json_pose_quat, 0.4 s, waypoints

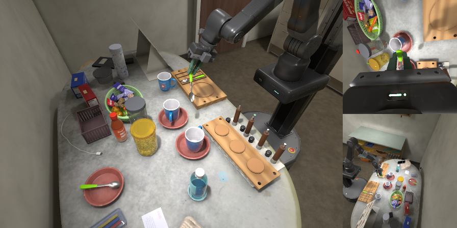R 635 -58 261, 41 -14 -90, -90 7 -42, 16. Base. Camera 980 571 748, -24 -64 -73, -92 40 -5
{"arm": {"position": [0.635, -0.058, 0.261], "rotation": [0.109, -0.655, 0.723, -0.192], "gripper": 0.016}, "base": [0.000, 0.000, 0.000]}

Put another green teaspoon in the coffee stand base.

{"arm": {"position": [0.570, -0.146, 0.259], "rotation": [0.184, -0.453, 0.859, -0.150], "gripper": 0.011}, "base": [0.000, 0.000, -0.001]}
